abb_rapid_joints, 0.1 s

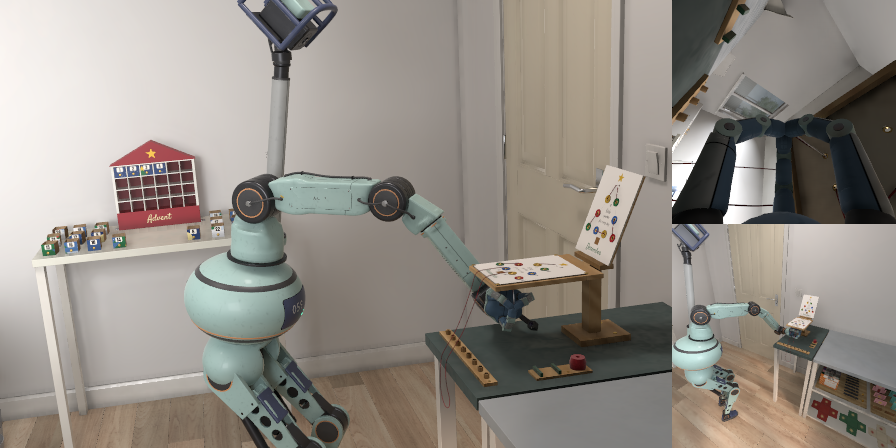R joints 2 74 58 -116 87 134, 676 -253 907, 35 -91 23, 10 28 95, 0, tips 0 -6 134, 6 4 135, -6 3 135. Torso joints 248. Base. Camera 901 -1901 1517, -34 91 -24, 94 34 -7
MoveAbsJ [2.2,74.3,57.9,-116.1,86.6,133.7], vmax, fine, tool0;
g_MoveTo 0.0;
Set_thumb [0.0,-5.9,134.3];
Set_index [5.7,4.5,135.1];
Set_middle [-6.5,3.5,135.1];
Set_torso [247.5];
Set_base [0.0,0.0,0.0];

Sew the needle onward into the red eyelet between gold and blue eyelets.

MoveAbsJ [2.0,74.4,56.5,-114.2,84.2,133.8], vmax, fine, tool0;
Set_thumb [0.0,-0.3,130.2];
Set_index [-2.9,-1.8,128.6];
Set_middle [2.5,-1.1,128.7];
Set_base [0.0,-0.1,0.0];
